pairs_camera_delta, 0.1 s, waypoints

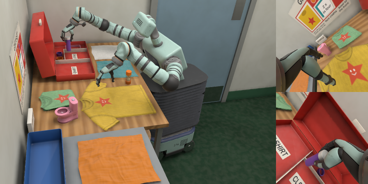R -474 -350 1798, -7 83 55, -89 19 -41, 24, tips 13 21 105, 18 57 105, 4 57 105. L -171 -52 1394, -12 85 51, 81 -21 54, 77, tips 13 6 104, 17 -82 106, 4 -85 105. Base. Camera 1671, 7 -84 -55

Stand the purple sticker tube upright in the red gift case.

R: position x=-24 y=-10 z=+23 rotation rx=+0.1 ry=+0.3 rz=+0.3 grip=-14 thumb thumb_x=+1 thumb_y=+13 thumb_z=-3 index index_x=+0 index_y=-8 index_z=-3 middle middle_x=+0 middle_y=-4 middle_z=-2 | L: position x=-25 y=+8 z=-15 rotation rx=-0.4 ry=-0.2 rz=+0.5 grip=-11 thumb thumb_x=+0 thumb_y=-6 thumb_z=+1 index index_x=+0 index_y=-1 index_z=-1 middle middle_x=+0 middle_y=+2 middle_z=+0 | base forward=+0 left=+0 turn_left=+0.0
